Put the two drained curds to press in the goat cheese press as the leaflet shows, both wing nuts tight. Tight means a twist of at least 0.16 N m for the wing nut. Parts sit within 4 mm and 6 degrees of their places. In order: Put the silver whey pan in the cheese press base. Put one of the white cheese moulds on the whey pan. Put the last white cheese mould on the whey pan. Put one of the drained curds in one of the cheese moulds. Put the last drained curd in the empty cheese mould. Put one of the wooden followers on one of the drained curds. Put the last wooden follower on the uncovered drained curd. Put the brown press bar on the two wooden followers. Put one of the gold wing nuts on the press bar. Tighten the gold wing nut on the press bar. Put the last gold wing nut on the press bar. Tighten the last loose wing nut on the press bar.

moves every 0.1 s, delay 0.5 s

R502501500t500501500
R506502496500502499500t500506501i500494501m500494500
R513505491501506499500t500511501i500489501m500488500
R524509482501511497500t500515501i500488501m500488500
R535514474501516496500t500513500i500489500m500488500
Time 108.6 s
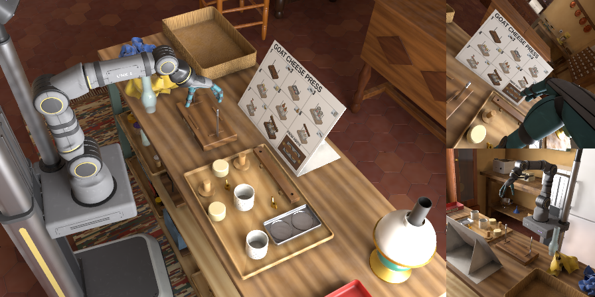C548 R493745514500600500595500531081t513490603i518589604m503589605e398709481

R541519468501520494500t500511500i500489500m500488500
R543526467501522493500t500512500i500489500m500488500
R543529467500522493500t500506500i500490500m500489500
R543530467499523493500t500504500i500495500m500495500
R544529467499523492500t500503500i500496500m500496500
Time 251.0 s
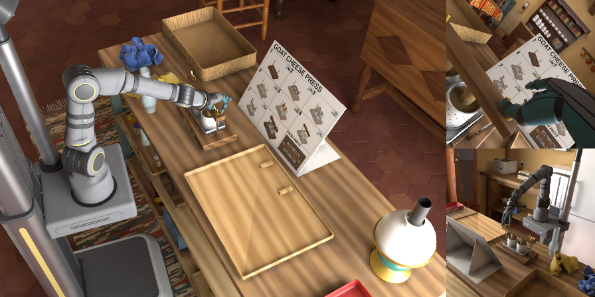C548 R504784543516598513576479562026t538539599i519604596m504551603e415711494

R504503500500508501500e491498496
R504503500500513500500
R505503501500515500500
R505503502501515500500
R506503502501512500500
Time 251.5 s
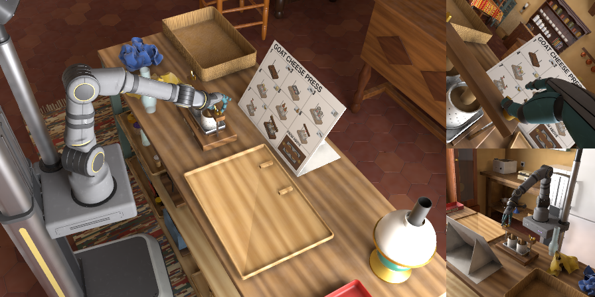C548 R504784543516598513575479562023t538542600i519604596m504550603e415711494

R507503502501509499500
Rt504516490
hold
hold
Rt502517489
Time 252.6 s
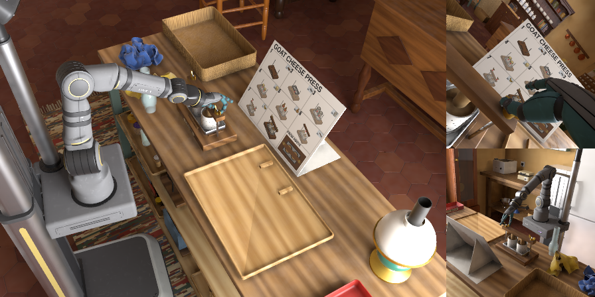C548 R503784543519598509587479544024t540542599i519604596m504553604e410711497

Rt500499500i500501499m500501500
Rt500499500i500502499m500502500
R507504501t500499499i500503498
R507504501t497494501i500500501m500506500
R508498501t488478504i499491506m500512501
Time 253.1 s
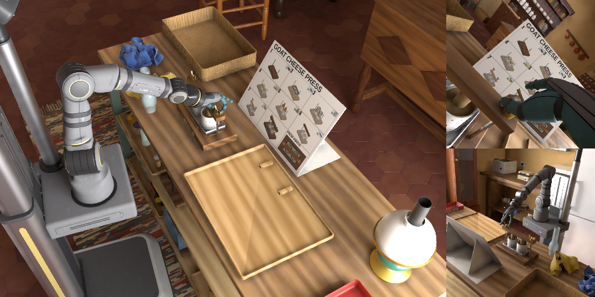C548 R503784543519598509587479544025t540541599i519604596m504554604e411711496

R508489502t483473505i499487507m500512501
R507481501t481478503i499488506
R509478497503502502500t487488501i499492504
R504476500500499502500t490495500i499495502
R492474495498499503500t493498500i500496502
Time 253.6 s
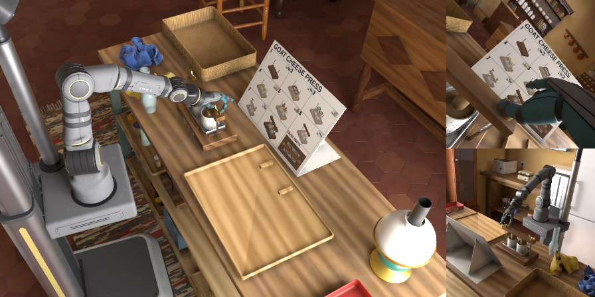C548 R503783543519598509587479544033t539536600i519605596m504558604e411711495

R476468488497498503500i500496502
R462468479498499504500i500496501
R454472473499499504500i500495501
R455483474i500496501
R462491477500500502500i500496500
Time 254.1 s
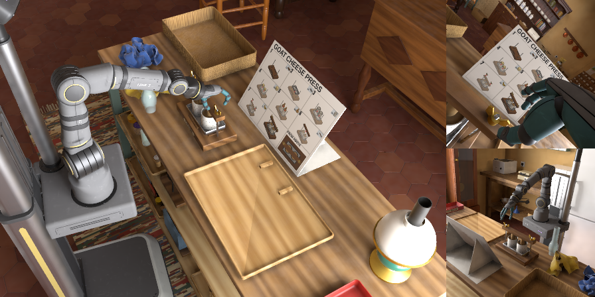C548 R503773542517598510588480543056t516511605i518591603m504568605e409710491

R475498485500500502500i500496500
Ri500496500
Ri500496500
R501502499i500496500
Ri500495500
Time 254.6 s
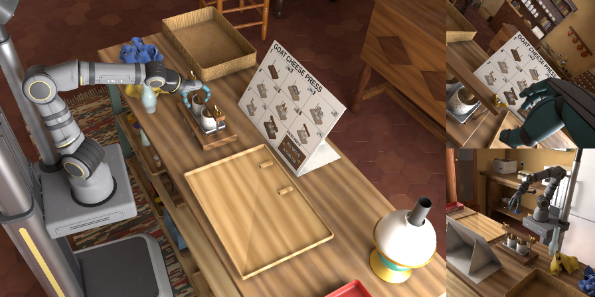C548 R485762532513599507588485545054t513510605i518584605m504568605e387713495

Ri500496500
Ri500495500
Ri500496500
Ri500495500
Ri500496500
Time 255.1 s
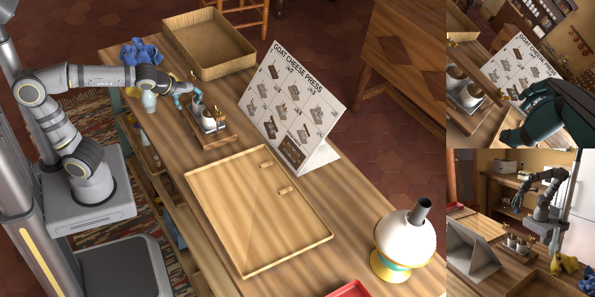C548 R480761529512599507588486545050t513510605i518577605m504568605e379715495

hold
hold
hold
hold
hold
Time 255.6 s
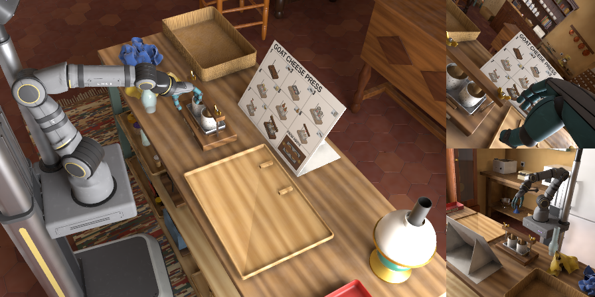C548 R480761529512599507588486545047t513510605i518570605m504568605e379715495

hold
hold
hold
hold
hold
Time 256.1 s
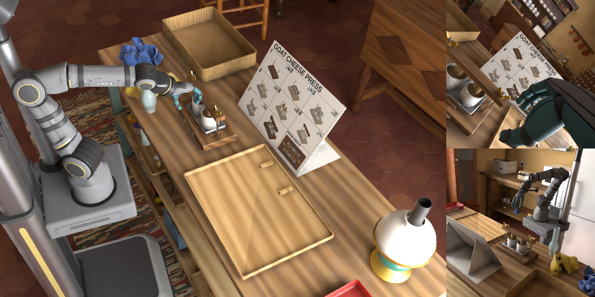C548 R480761529512599507588486545046t513510605i518569605m504568605e379715495

hold
hold
hold
hold
hold
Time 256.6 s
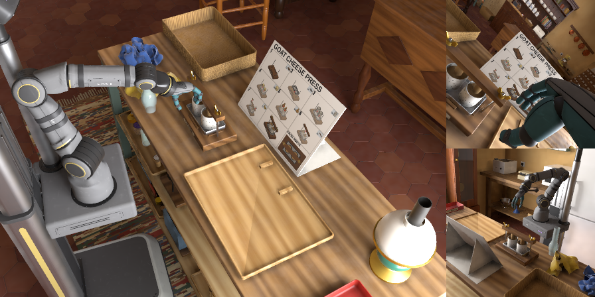C548 R480761529512599507588486545046t513510605i518569605m504568605e379715495

done
